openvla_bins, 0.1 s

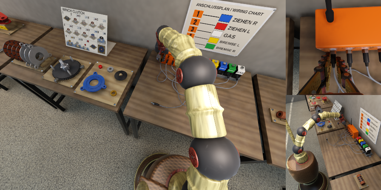R 145 -278 944, 11 23 97, 94 28 -17, 13. Base. Camera 735, 0 -52 -85

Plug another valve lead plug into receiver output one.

128 128 128 128 128 128 48 128 128 128
